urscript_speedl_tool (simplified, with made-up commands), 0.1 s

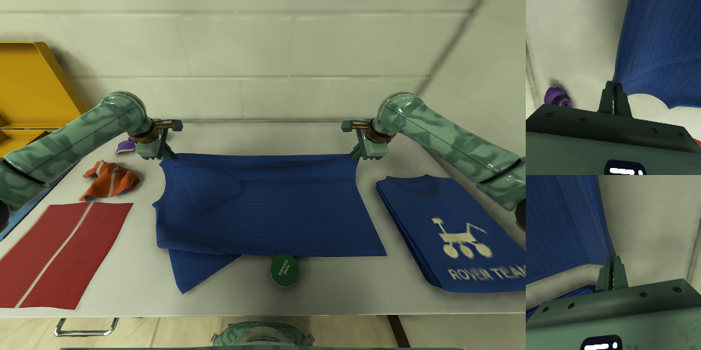R 310 400 441, 0 94 34, -1 -34 94, 4. L -314 399 440, 0 94 33, 1 33 -94, 4. Base. Head 0 49. Camera 1301, 0 75 66, 100 0 0

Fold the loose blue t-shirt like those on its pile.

right: speedl(in_tool([-0.003, 0.041, 0.086, 0.19, 0.00, 0.00]), a=5)
right: rq_move(250)
left: speedl(in_tool([0.002, -0.037, 0.092, -0.07, -0.07, 0.02]), a=5)
left: rq_move(247)
set_base([0.000, 0.000, 0.00])
set_head([0.00, 0.00])
